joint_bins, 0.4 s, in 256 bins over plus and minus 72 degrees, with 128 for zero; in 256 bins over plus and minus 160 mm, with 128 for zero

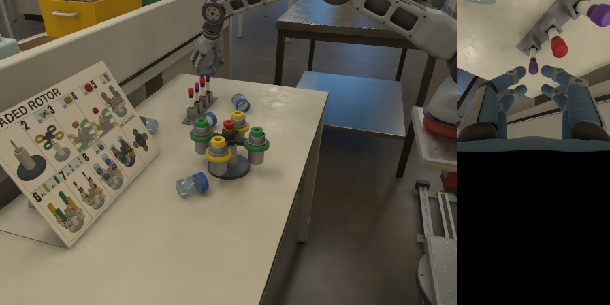R joints 2 59 51 -19 55 -38, 1109 -91 123, 26 -27 -93, 71 70 0, 24, tips 18 -20 146, 18 20 147, -18 21 146, -18 -21 146. Torso joints 385. Base. Camera 615 1180 601, 26 -81 -52, -95 -30 0

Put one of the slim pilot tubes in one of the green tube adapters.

128 129 128 128 127 129 16 128 132 128 128 124 128 128 126 128 128 131 128 128 128 128 128
